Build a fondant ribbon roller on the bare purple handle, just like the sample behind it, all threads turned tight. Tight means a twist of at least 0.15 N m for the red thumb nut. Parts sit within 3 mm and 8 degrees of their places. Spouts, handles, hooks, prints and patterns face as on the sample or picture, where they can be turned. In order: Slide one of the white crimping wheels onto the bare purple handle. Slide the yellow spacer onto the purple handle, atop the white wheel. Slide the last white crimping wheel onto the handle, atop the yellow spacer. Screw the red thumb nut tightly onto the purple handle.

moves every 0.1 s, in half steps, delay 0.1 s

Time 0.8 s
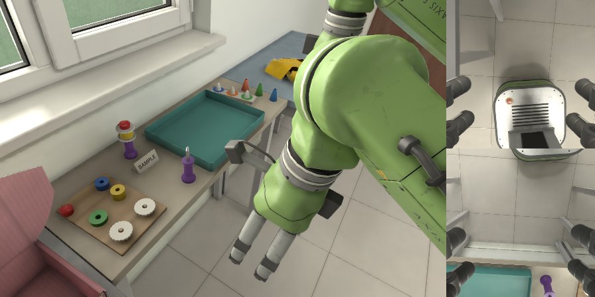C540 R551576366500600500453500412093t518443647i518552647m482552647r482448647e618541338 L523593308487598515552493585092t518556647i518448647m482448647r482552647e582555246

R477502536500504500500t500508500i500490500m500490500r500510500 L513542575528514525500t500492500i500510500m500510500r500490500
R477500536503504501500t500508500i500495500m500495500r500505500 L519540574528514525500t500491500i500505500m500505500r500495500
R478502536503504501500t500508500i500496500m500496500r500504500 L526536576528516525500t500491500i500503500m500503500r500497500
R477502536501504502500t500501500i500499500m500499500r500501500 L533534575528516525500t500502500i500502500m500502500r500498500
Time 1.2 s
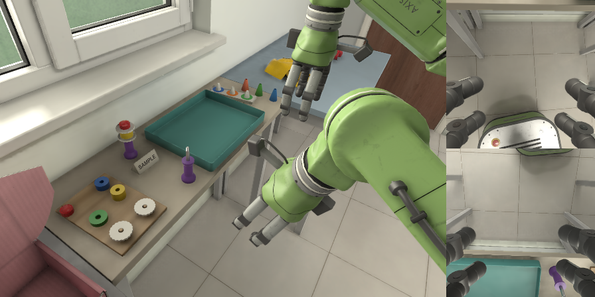C540 R546577374500600500451500413074t518453647i518542647m482542647r482458647e611541342 L525602325473590535562488578072t518546647i518458647m482458647r482542647e584563242

R477502538501506502500t500507500i500483498m500483498r500517498 L541528574530516524500t500493499i500518497m500518497r500482497
R477502538t500501500i500499500m500499500r500501500 L546524571530514524500t500498500i500501500m500501500r500499500
R477502536500504500500t500501500i500500499m500500499r500500499 L552520569528514525500t500496500
R477500536501504502500t500502500i500507501m500507501r500493501e474488520 L557516565528516525500t500499500
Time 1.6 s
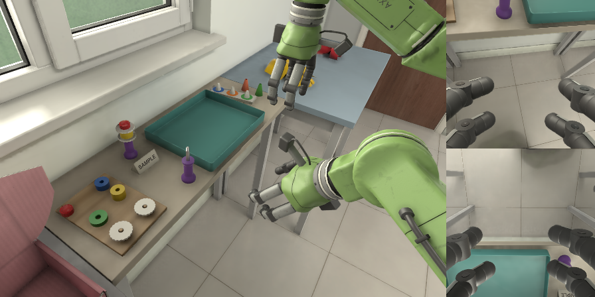C540 R540578383500600500448500415061t518458647i518535646m482535646r482465646e604541346 L533607341463575555572486568060t518542647i518466646m482466646r482534646e586566236

R480500530i500504500m500504500r500496500 L562512562528516525500
R484500524501502502500 L566508561528516525500
R491500515 L570504557527516523500
L573500553527516523500
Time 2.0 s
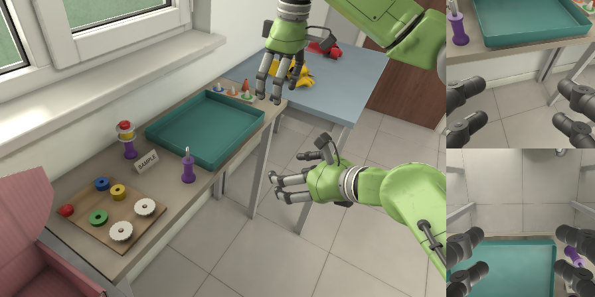C540 R536578389500600499446499416065t518460647i518540646m482540646r482460646e599539350 L546609355458556572581487557065t518541647i518460647m482460647r482540647e583569234

L576496550526516526500
R502498499 L577494547526516526500
L578492544527516523500
L576492543527516521500
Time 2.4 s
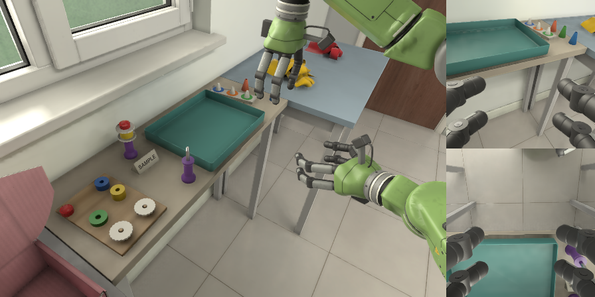C540 R536578390500600500446499416065t518460647i518540646m482540646r482460646e599540351 L562608366459533585589493546065t518541647i518460647m482460647r482540647e581572237

L569490538523514518500
L560490533518512516500
R501498497 L545492524515510513500
L530494513510506509500
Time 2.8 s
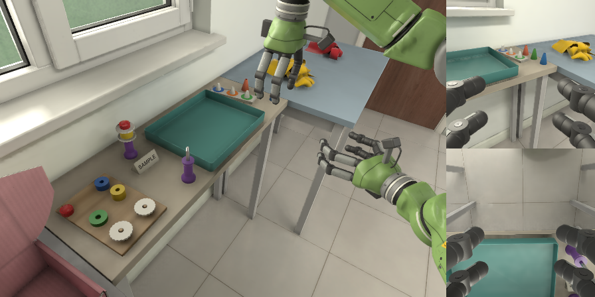C540 R536578390500600500446499416065t518460647i518540646m482540646r482460646e598540351 L576605375464514592593499536065t518541647i518460647m482460647r482540647e581574244

L515496504
L504498500501502502500
hold
hold
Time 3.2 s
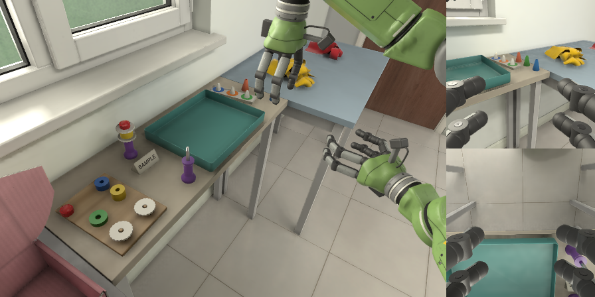C540 R536578390500600500446499416065t518460647i518540646m482540646r482460646e598540351 L579605376466510593594500534065t518541647i518460647m482460647r482540647e582574247

hold
L502498499
hold
R503498497
L501498497
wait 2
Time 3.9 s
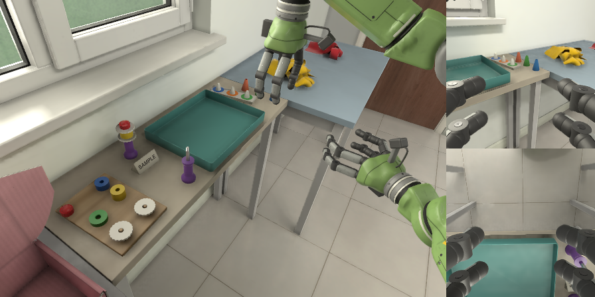C540 R536578389500600500446499416065t518460647i518540646m482540646r482460646e599540351 L579605376466510593594500534065t518541647i518460647m482460647r482540647e582574247

R501498497 B501500501
B506501510
B515502525
B524504541
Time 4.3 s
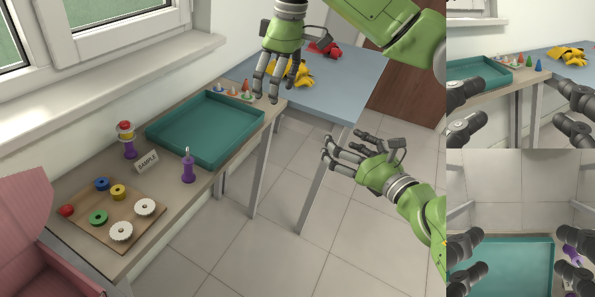C540 R531578387499600500449499414065t518460647i518540646m482540646r482460646e594540351 L574604376463510592593501537065t518541647i518460647m482460647r482540647e580574246

B532506554
R490504498501500497500 B538507563
B542508569
B542508570
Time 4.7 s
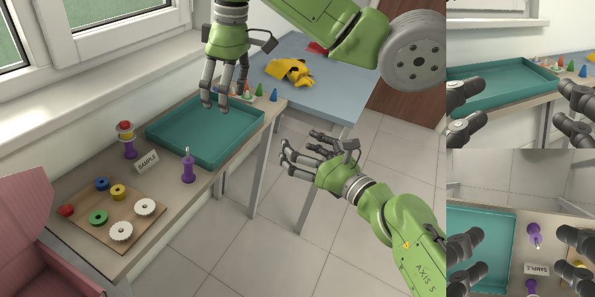C540 R502578376500600500463500407065t518460647i518540646m482540646r482460646e575540350 L547605371449510585586500551065t518541647i518460647m482460647r482540647e574574244

B540508567
B535506560
B528505549
R506496499 B520503534
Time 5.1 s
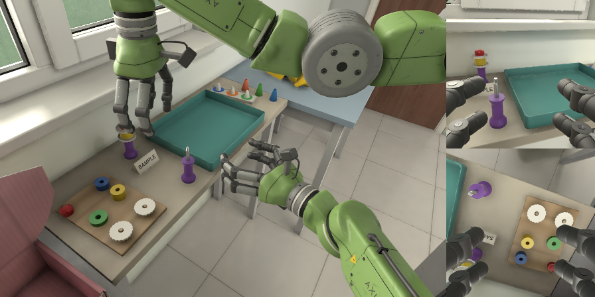C540 R470579355501600500481500402065t518460647i518540646m482540646r482460646e545539343 L514605359434510574575500566065t518541647i518460647m482460647r482540647e566574240

B511502517
hold
hold
hold
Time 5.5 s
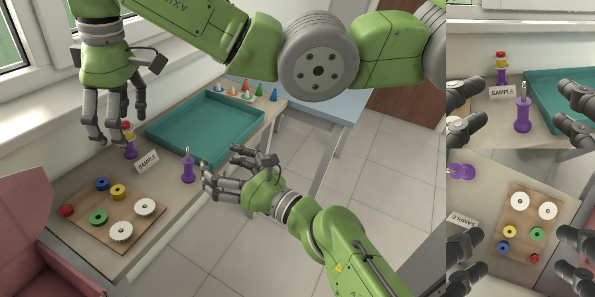C540 R463578349500600500486500401065t518460647i518540646m482540646r482460646e536539339 L507605355431510571572500570065t518541647i518460647m482460647r482540647e563574238

hold
hold
hold
hold
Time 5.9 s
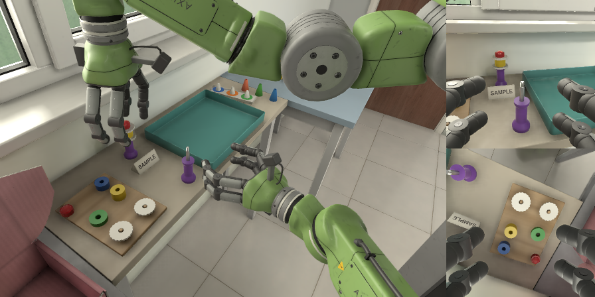C540 R463578349500600500485500401065t518460647i518540646m482540646r482460646e536539340 L507605355431510571572500570065t518541647i518460647m482460647r482540647e563574238

hold
hold
R504500498 L502500499
R502508499e498510501 L502508499e500510500
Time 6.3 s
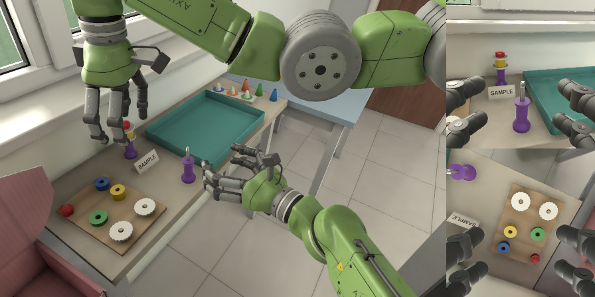C540 R463578349500600500485500401065t518460647i518540646m482540646r482460646e536539340 L507605355431510571572500570065t518541647i518460647m482460647r482540647e563574238

R499522498e498524501 L501524497e500524500
R499538498e500538500 L501538497e500536500
R502548499e502548499 L500550500e500542504
R504552498e502550499 L502552499e500544504
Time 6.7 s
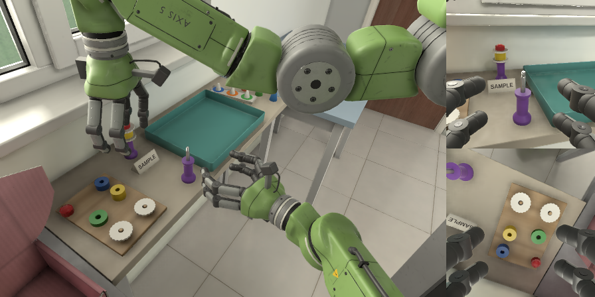C540 R463585349500600500486500401065t518460647i518540646m482540646r482460646e536544340 L507611355431510571572500570065t518541647i518460647m482460647r482540647e563578238

R504544498e500544500 L502544499e500544500
R502540499e500542500 L502538499e499544498
R502540499e498544501 L502540499e500544500
R502542499e500544500 L502542499e500544500
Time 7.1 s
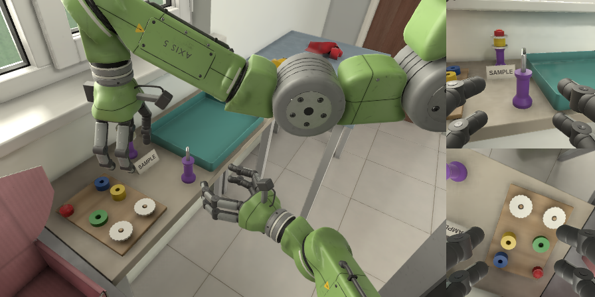C540 R463595349500600500485500401065t518460647i518540646m482540646r482460646e536554340 L507621355431510571572500570065t518541647i518460647m482460647r482540647e563588239

R501538497e500540500 L502540499e500544500
R501530497e498534501 L502530499e500542496
R504518498e498522501 L501518497e500528496
hold
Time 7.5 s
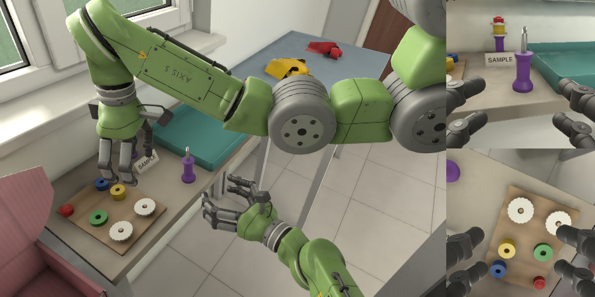C540 R463603349500600500485500401065t518460647i518540646m482540646r482460646e536564340 L507629355431510571572500570065t518541647i518460647m482460647r482540647e563599238

R502498499 L502498499
hold
hold
R502500499500498500500i500499500m500499500r500501500
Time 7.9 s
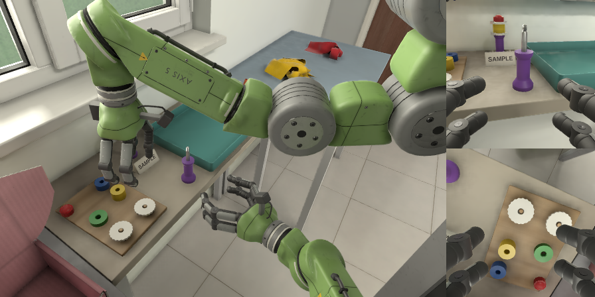C540 R463603349500600500485500401065t518460647i518540646m482540646r482460646e536564340 L507629355431510571572500570065t518541647i518460647m482460647r482540647e563599238

R504510498500490500500t500505500i500495500m500495500r500505500
R505524498500478500500e510506498
R507546497500468500500t500505500i500495500m500495500r500505500e516516497
R509566496501462502500t500505500i500495500m500495500r500505500e518526496
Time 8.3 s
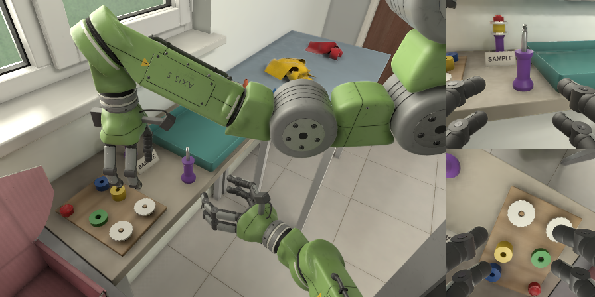C540 R464608349500600500500500400056t518464647i518536646m482536646r482464646e537565339 L507629355431510571572500570065t518541647i518460647m482460647r482540647e563598238

R509578496501460502500t500504499i500495499m500495499r500505499e521538498 Le499504498
R509574496500462500500t500516496i500478495m500478495r500522495
R505556498500466500500t500503500i500497500m500497500r500503500
R504534498501474502500t500498501i500503501m500503501r500497501
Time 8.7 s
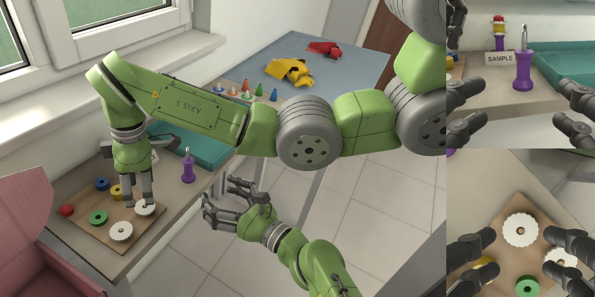C540 R465624348501600500528500404030t518476645i518522644m482522644r482478644e540572339 L507629355431510571572500570065t518541647i518460647m482460647r482540647e563599238

R503514501501486502500t500493502
Ri500505501m500505501r500495501
hold
R501498497500500500500
R501500497
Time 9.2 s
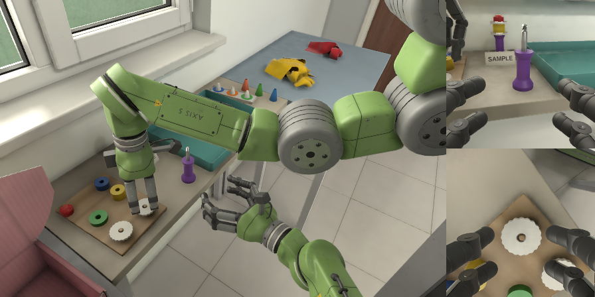C540 R465626349500600500534500406046t518469647i518531646m482531646r482469646e541573339 L507629355431510571572500570065t518541647i518460647m482460647r482540647e563599238

R502506499
R504514498
R504526498
R502534499
